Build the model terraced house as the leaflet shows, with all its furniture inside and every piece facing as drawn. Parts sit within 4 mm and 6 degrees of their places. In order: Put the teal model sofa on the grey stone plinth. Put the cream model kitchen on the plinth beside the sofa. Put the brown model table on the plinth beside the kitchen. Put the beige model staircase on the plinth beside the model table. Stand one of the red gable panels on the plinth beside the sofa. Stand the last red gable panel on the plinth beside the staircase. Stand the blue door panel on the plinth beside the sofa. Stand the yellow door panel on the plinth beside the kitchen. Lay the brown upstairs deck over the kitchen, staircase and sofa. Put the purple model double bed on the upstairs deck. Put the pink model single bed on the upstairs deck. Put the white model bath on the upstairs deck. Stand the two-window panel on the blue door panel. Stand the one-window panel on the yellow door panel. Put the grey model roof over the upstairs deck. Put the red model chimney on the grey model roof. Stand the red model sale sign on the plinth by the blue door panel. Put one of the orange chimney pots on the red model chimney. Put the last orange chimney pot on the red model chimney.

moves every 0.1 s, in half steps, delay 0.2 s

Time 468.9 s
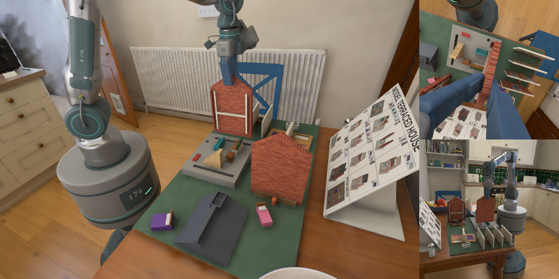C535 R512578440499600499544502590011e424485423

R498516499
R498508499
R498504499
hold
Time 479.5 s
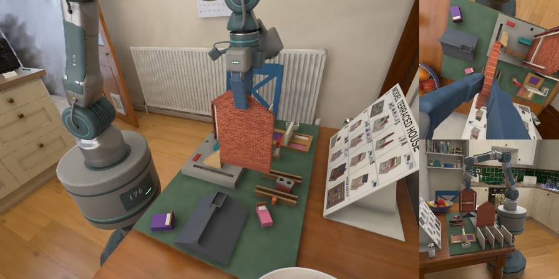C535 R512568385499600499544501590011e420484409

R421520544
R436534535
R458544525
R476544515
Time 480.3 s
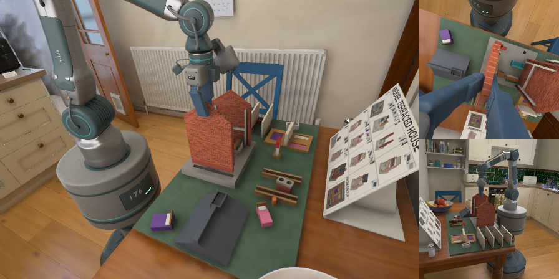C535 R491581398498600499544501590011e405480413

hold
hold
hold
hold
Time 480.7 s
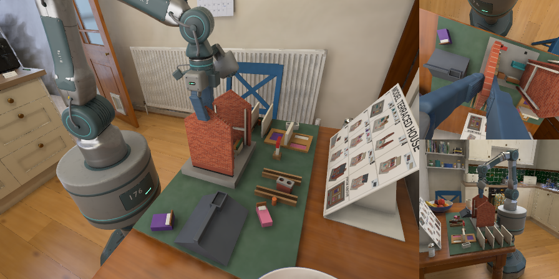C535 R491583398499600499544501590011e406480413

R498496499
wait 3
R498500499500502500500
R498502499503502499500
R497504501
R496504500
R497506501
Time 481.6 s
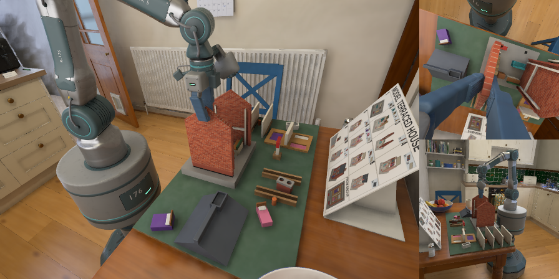C535 R491584398499600500545500589011e406480413

R498506499
R498506499
R497506501
hold
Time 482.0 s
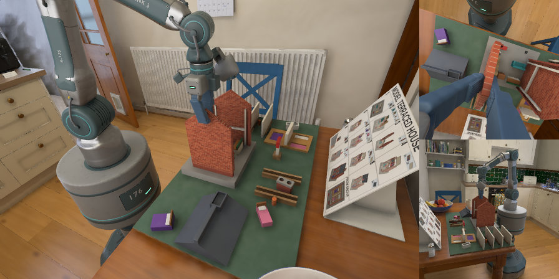C535 R491586398499600500545500589011e407480413

hold
hold
R498500499
R498502499
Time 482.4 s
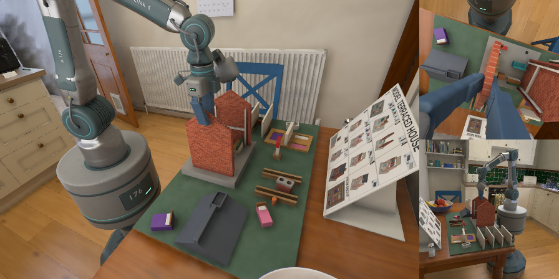C535 R490587398499600500545500589011e407480413

R497506501
R497510501
R497508501
R498504499
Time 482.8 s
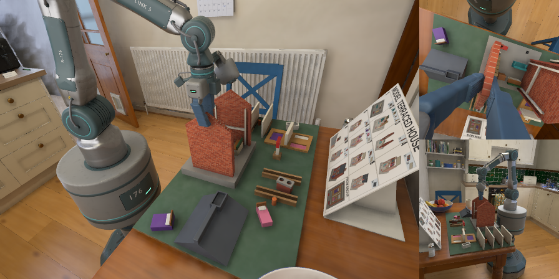C535 R491589398499600500545500589011e408481413

hold
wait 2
R497498501
hold
hold
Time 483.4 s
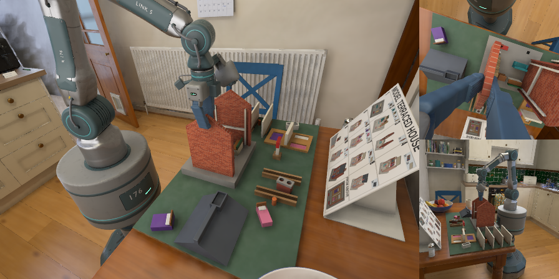C535 R491590398499600500545500589011e409481413

hold
R498498499500500500514
R498498499500500500508
hold
hold
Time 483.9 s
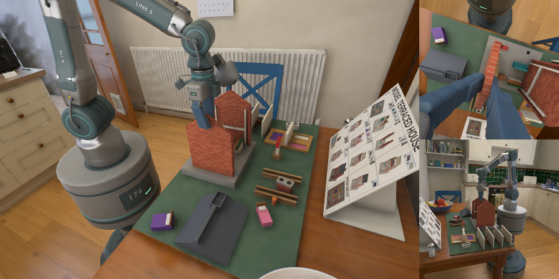C535 R491590398499600500545500589023e409481413

hold
hold
R497494501
R498484504
R498464505
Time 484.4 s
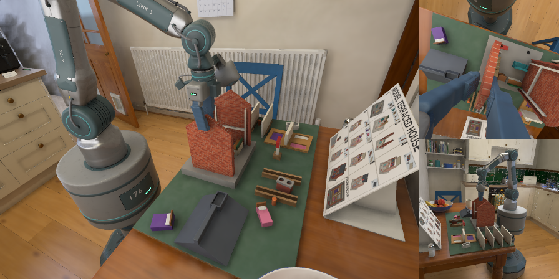C535 R491590398499600500545500589019e409481413

R497444503
R499436508500498500500
R503438519500496500500
R506456544500488500500
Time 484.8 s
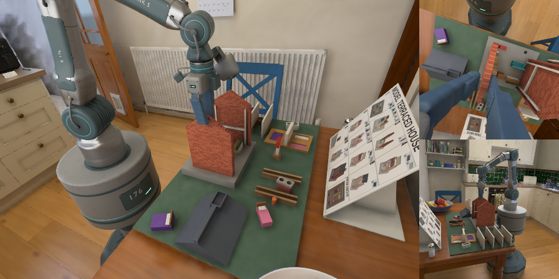C535 R491582398499600500545500589019e405480414

R512478576500478500500
R517494595500470500500
R519500600502464501500
R517500600502462501505
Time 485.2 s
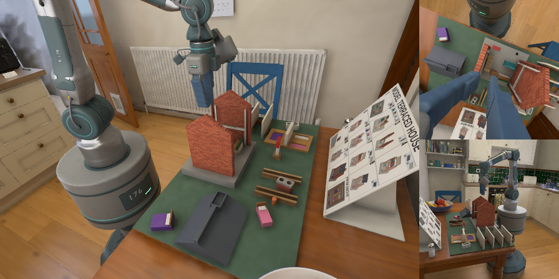C535 R493574410499600499534501594019e404480416

R518498598502462501500
R517498600503462499500
R517498600503462499500
R517498600503462499500
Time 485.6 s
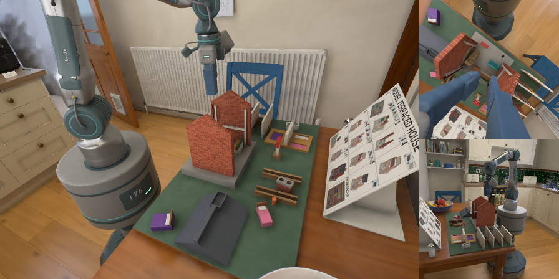C535 R497575431498600499507501600024e409481419

R518498598502462501500
R518500598502462501500
R518502598503462499500
R518506598503464499500
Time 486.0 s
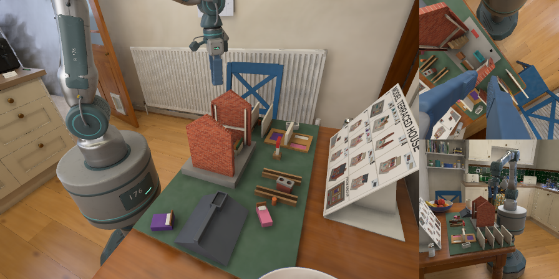C535 R501575452499600498479501598024e416483426

R518512598501464498500
R517524595501462498500
R517536591503462499500
R516550582503462499500
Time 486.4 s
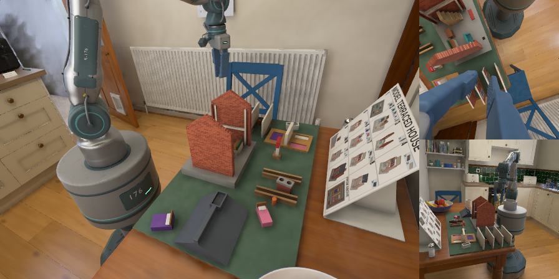C535 R505577473499600498454502589024e425487434

R514564572503462499500
R509576559500462500500
R508584545501462498500
R507588534503464499500
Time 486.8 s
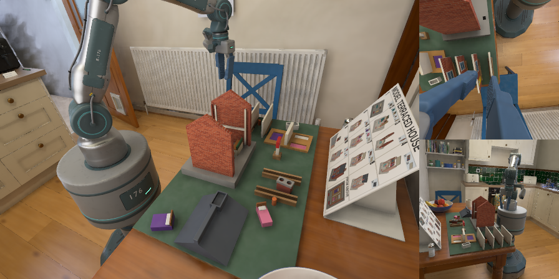C535 R508589489499600498431501572024e434493444

R504586521503466499500
R501578513501472498500
R497564507501480498500
R497548503501488498500
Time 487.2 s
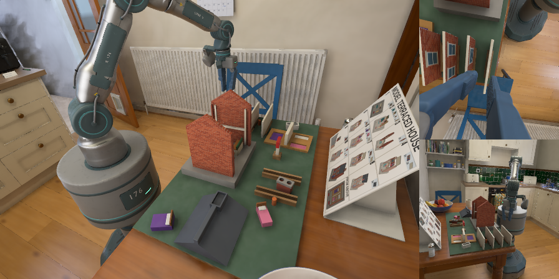C535 R510607496500600498415501552024e440499451

R498536499501494498500
R498524499500496500500
R498514499
R498504499
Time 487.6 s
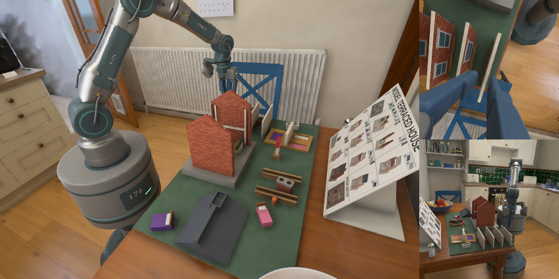C535 R510618497500600498411501545024e443502453

hold
hold
hold
hold
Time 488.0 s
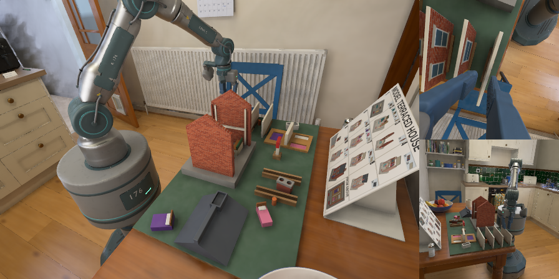C535 R510619497500600498410501544024e444503453

hold
R497504501
R497512501
R497524501
R500532500
R500538500
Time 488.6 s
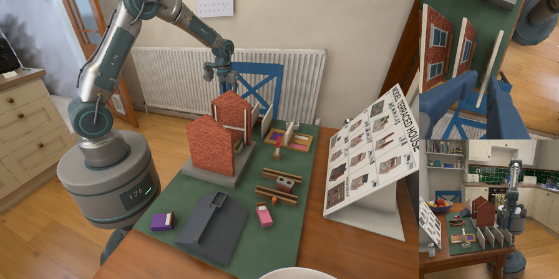C535 R510622497500600498410501544024e445504454

R501536498
R499526497
R498516499
hold
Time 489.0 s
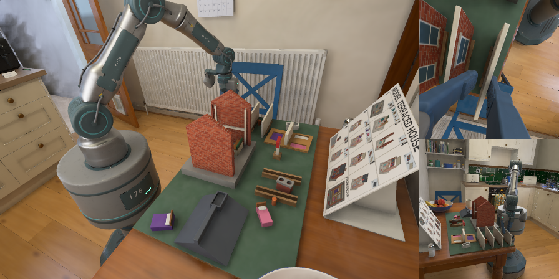C535 R510630497500600498410501544024e448507456

hold
hold
R498498499501500498476
hold
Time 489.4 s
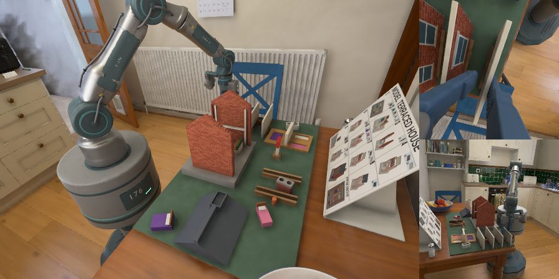C535 R510631497500600498410501544024e448507456

hold
hold
hold
hold
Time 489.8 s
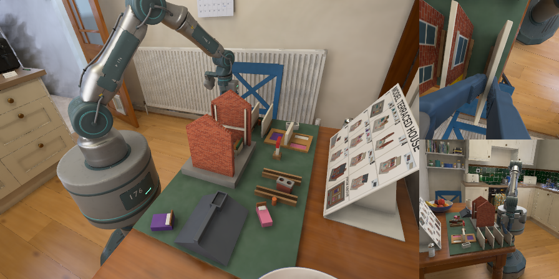C535 R510631497501600499410501544007e448507456

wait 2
R498486499
R498472499
R496450498
R496430498
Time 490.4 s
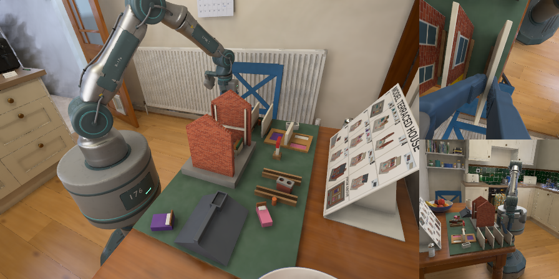C535 R510629497501600499410501544007e447506455

R495408496
R495396491
R493392486
R489394480499500502500
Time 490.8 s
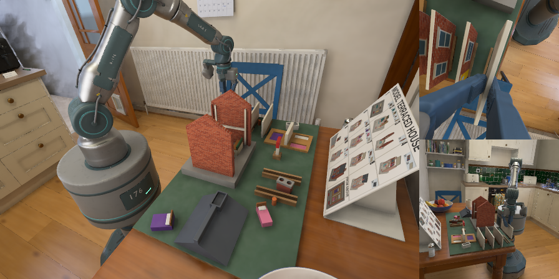C535 R510611496501600499410502544007e440499450

R486396472
R485400465
R480406452
R476414441
